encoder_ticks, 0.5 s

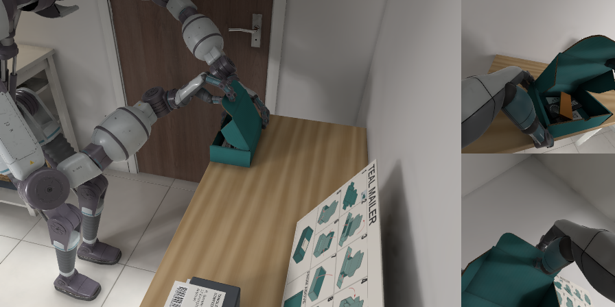R joints 43 14 -63 108 -78 -65 83, 669 123 1002, 96 0 -30, 30 -1 96, 0, tips 21 48 153, 30 67 154, 5 67 155. L joints 80 66 -95 99 20 4 107, 694 241 840, 7 -76 -64, -100 -1 -10, 119, tips 22 17 149, 31 -139 147, 6 -133 153. Torso joints 497. Base. Camera 938 -922 1593, -19 77 -60, 97 25 2
2534,2205,1334,3282,1157,1312,2987,0,21,48,153,30,67,154,5,67,155,2962,2795,967,3172,2277,2095,3269,119,22,17,149,31,-139,147,6,-133,153,497,0,0,2048

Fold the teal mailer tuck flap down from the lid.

2576,2209,1253,3112,845,1203,3256,0,23,65,147,30,56,150,6,58,150,2966,2795,962,3172,2279,2094,3272,118,21,3,152,29,-131,150,6,-125,154,497,0,0,2048
